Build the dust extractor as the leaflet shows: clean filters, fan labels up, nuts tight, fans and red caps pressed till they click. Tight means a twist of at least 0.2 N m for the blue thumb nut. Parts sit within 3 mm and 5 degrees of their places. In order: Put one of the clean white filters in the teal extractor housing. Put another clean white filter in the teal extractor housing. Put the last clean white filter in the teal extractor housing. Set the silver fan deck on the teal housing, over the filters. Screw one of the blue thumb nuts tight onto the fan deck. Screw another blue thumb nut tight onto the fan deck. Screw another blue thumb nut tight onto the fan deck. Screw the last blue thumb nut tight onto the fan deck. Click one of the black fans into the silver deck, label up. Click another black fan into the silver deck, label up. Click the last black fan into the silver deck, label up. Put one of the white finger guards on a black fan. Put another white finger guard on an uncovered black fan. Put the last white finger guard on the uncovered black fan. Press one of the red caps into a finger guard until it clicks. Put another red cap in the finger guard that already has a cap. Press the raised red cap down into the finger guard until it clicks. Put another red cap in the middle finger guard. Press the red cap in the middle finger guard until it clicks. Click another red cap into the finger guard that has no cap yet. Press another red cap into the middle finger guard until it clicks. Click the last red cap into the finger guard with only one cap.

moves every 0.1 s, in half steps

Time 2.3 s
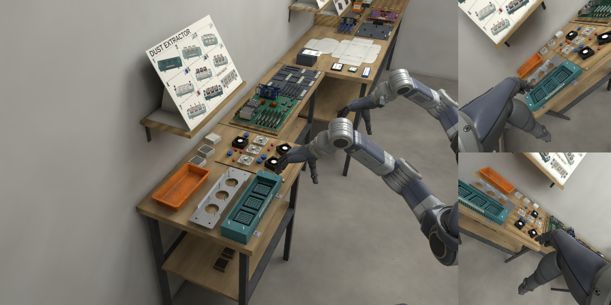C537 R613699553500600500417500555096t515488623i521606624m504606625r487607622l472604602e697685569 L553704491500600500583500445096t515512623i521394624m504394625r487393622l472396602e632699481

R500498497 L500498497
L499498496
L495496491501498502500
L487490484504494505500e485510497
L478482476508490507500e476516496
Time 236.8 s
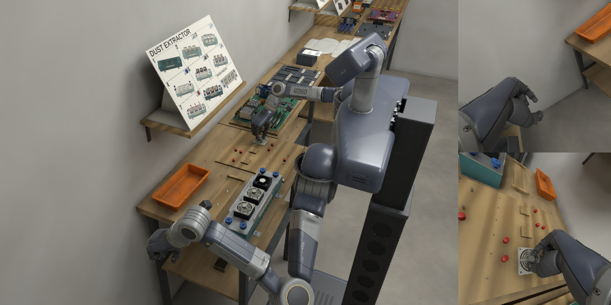C537 R534761627500600500417500444004t515533625i515561626m506544574r490540566l479539560e621698611 L452729429500600499589499455011t515471625i515435626m507456574r490460566l479461560e535717388

Rt500503499i501496499
Rt500508497i501492497m500500499r500500498l500501499
Rt501513495i502487495m500500497r500500497l501500497
Rt501514495i502487495
R503500500t501515495i502487495m500500497r500500497l501500497
Rm500500497r500500497l501500497
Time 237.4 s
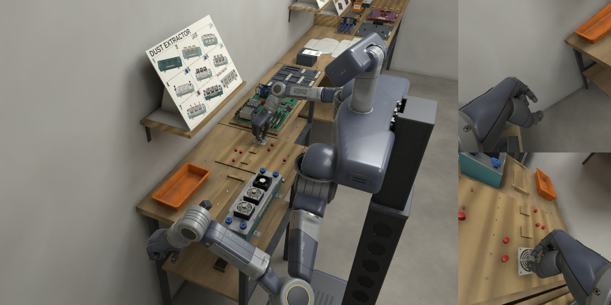C537 R534761627500600500417500444002t515534624i516559625m506544571r490540562l479539556e621698611 L452729429500600499589499455011t515471625i515435626m507456574r490460566l479461560e535717388

Rt501514496m500500497
R502498499m500500497r500500497l500500498
R501484494
R500468487m500500497r500501497l500501498e508478504
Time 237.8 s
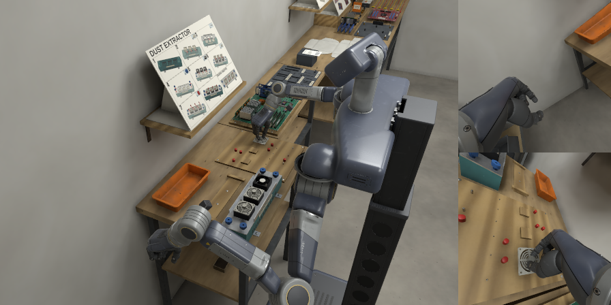C537 R534760627500600500417500444002t515534625i516559625m506544568r490540559l479539554e622698611 L452729429500600499589499455011t515471625i515435626m507456574r490460566l479461560e535717388

R500452469
R499444446
R498448422m500500497r499501499l500501499
R496458404e520474499
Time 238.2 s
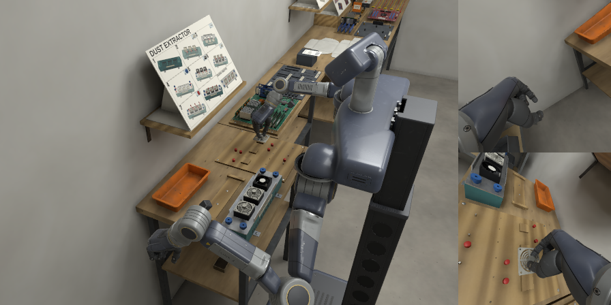C537 R533748613500600500417500444002t515534625i516559625m506544564r490541557l479541552e626692611 L452729429500600499589499455011t515471625i515435626m507456574r490460566l479461560e535717388

R496466397e516474500
R497472396m500501499r500501499l500501499e508478501
R496476394e500482503
R495478393e492480506
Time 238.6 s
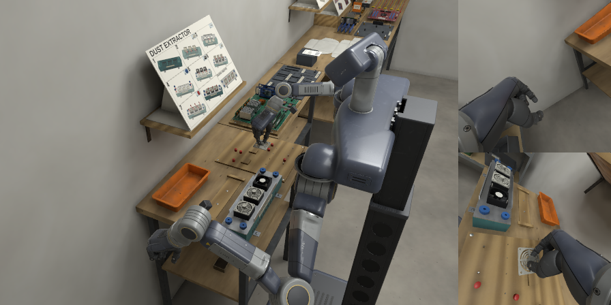C537 R532742590500600500417500444003t515535625i516559625m507545563r490542556l478542551e629687612 L452729429500600499589499455011t515471625i515435626m507456574r490460566l479461560e535717388

R495480393r500502499e482476510
R496482394e471478511
R496484394e459478513
R496484392498502501500e447474515
